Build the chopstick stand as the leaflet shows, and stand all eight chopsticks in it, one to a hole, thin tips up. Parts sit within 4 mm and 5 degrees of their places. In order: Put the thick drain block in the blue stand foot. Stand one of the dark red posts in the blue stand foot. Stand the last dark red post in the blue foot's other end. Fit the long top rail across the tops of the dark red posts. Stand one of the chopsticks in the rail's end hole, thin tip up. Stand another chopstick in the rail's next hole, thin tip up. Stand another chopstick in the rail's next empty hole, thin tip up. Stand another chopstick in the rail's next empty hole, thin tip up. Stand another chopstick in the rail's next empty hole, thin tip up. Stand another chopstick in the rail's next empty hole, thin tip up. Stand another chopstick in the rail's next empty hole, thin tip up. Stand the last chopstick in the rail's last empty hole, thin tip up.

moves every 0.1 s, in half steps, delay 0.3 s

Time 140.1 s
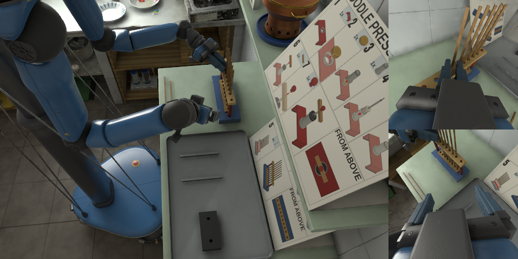C557 R506691392532570563590499456094e413679360 L528709457572534440436500423014e410679468

L480498514502500502503
L460498525503502504500
L454502516513508510500
L455508502522514517500
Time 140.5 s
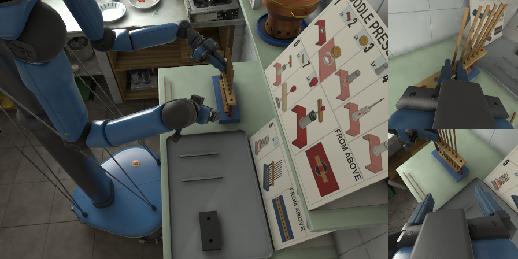C557 R506691392532570563590499456094e413679360 L528709457572534440436500423014e410679468

L461512493526516520500
L463514489525516521500
L465514487525516521500
L465512487525516521500
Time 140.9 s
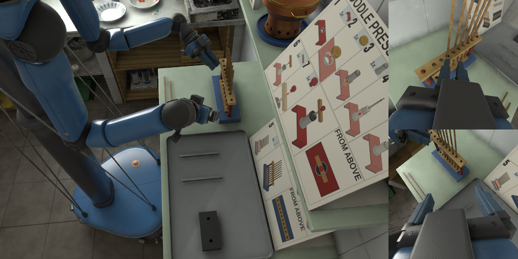C557 R506690392532570563590499456094e413679360 L518710460564548440431503428017e405680467

L465512489525516521500
L465512489525516521500
L465512489526516520500
L465512491526516520500
